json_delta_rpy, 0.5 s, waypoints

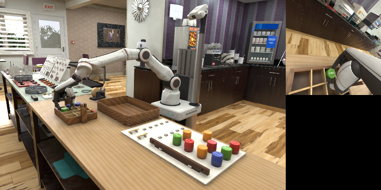R 844 -234 848, -1 -1 -100, 76 -65 0, 29, tips 22 32 176, 21 101 178, 9 63 95, -14 61 83, -32 59 75. Base. Camera 1314 938 1248, -68 -69 -25, -72 70 3

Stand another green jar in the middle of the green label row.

{"arm": {"position": {"x": -5.5, "y": 18.1, "z": 49.3}, "rotation": {"roll": 0.0, "pitch": 0.0, "yaw": 1.5}, "grip": 0.22, "thumb": {"thumb_x": -0.6, "thumb_y": -0.5, "thumb_z": 0.1}, "index": {"index_x": 0.0, "index_y": 1.0, "index_z": 0.0}, "middle": {"middle_x": -0.7, "middle_y": -0.8, "middle_z": 10.2}, "ring": {"ring_x": 0.1, "ring_y": -4.5, "ring_z": 9.2}, "little": {"little_x": 1.7, "little_y": -3.0, "little_z": 8.3}}, "base": {"forward": 0.1, "left": -0.1, "turn_left": 0.0}}
